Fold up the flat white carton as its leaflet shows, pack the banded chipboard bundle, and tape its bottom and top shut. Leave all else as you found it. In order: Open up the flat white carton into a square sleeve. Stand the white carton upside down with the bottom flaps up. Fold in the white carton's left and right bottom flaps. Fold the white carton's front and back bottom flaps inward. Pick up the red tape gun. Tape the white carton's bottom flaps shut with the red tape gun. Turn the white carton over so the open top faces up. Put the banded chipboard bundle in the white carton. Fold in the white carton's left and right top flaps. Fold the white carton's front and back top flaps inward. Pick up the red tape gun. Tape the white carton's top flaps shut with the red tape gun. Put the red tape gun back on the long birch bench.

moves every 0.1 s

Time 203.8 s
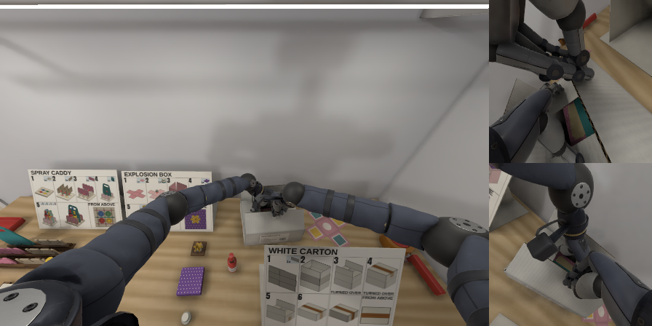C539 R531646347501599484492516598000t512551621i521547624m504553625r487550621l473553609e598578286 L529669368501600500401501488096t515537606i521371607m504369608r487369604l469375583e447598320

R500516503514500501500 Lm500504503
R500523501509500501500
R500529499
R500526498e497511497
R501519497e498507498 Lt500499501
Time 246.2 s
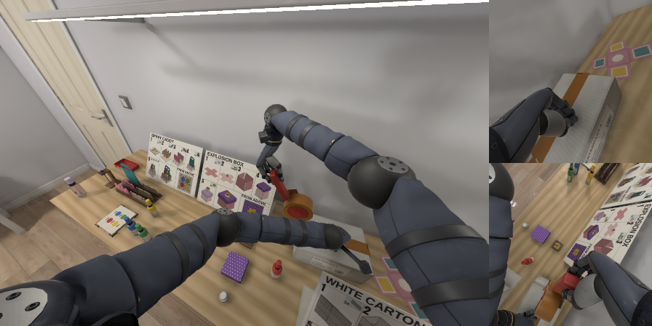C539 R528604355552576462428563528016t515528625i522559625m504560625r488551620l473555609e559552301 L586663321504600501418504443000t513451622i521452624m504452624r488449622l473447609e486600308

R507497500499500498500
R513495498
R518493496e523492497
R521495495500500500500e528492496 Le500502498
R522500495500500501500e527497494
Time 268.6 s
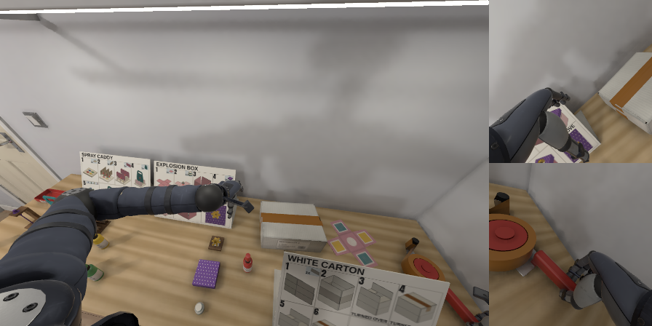C539 R686683272497600508594500535022t518526625i520564626m505561626r488556621l473557609e635574216 L490628349505599516468517407096t515512623i521394624m504394626r487393622l472395602e399584310

Rt499493500i500508500m500511500r501509500l499512500
Rt498486500i500515500m500517500r500519500l498520501
Rt498489499i501513499m500514499r500517500l500519501
Rt498494499l501513500
Ri501502500r500507500
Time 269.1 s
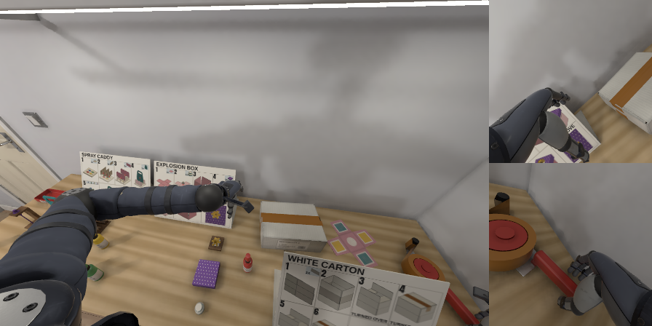C539 R686683272497600508594501535050t516514625i520579625m505578626r488575622l472579610e636574216 L490628349505599516468517407096t515512623i521394624m504394626r487393622l472395602e399584310

hold
hold
hold
R500489500
R500477500501500500500
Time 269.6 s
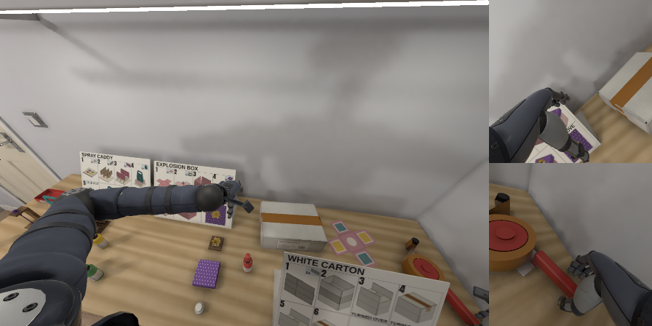C539 R686683272496600508594501535051t515514624i521580625m505579625r488580622l472582609e636573215 L490628349505599516468517407096t515512623i521394624m504394626r487393622l472395602e399584310

R500464500
R499455500
R499450500
R498450501
R495451503501500501500
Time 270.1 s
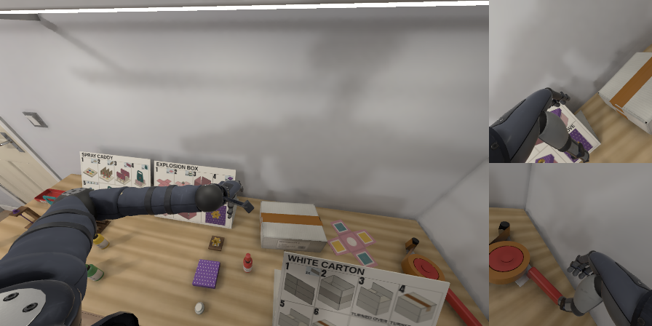C539 R686657272497600509594500534051t515514624i521580625m505579625r488580622l472582609e636560202 L490628349505599516468517407096t515512623i521394624m504394626r487393622l472395602e399584310

R491453506t500497500i500504500m499504500r500504500l500504500
R483456509501500501500t500488500i500512500m499512500r500512500l500512498
R477459513502500501500t500480500i500520500m500520500r500520500l500517495
R473461515t500478499i500521499m500522500r500521500l500516494e496495486
R472464515501499501500e497498489
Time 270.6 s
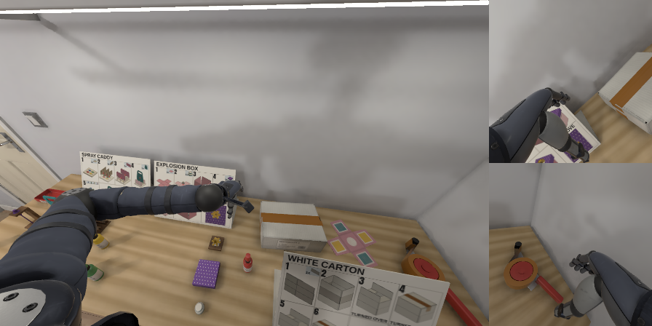C539 R676633277496599511594500534090t515494624i521600625m504599626r488600622l472599605e633554192 L490628349505599516468517407096t515512623i521394624m504394626r487393622l472395602e399584310

R477471512501499501500r500507499l500505497e498499494
R484480508501500501500e499499496
R492490504r500501500
hold
hold
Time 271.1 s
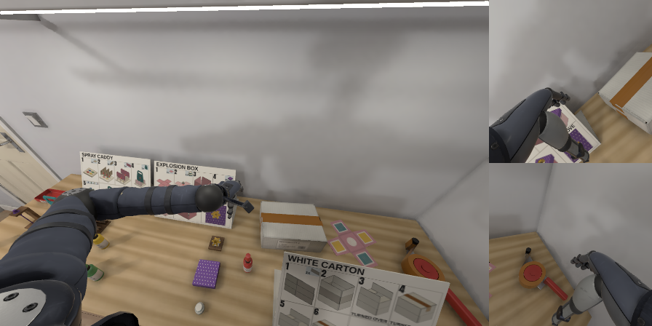C539 R668624281495599513594500534096t515488623i521606624m504606625r488607622l472604602e633554190 L490628349505599516468517407096t515512623i521394624m504394626r487393622l472395602e399584310

hold
hold
hold
hold
hold
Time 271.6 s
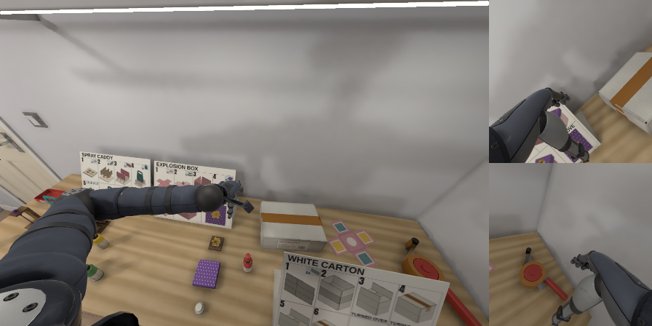C539 R669624281495599513594500535096t515488623i521606624m504606625r488607622l472604602e633554190 L490628349505599516468517407096t515512623i521394624m504394626r487393622l472395602e399584310

hold
hold
hold
hold
hold
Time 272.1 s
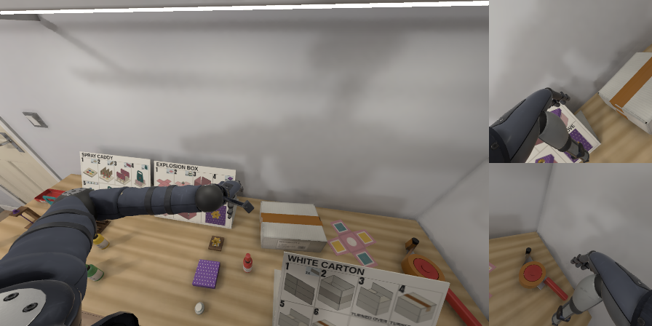C539 R669624281495599513594500535096t515488623i521606624m504606625r488607622l472604602e633554190 L490628349505599516468517407096t515512623i521394624m504394626r487393622l472395602e399584310

done
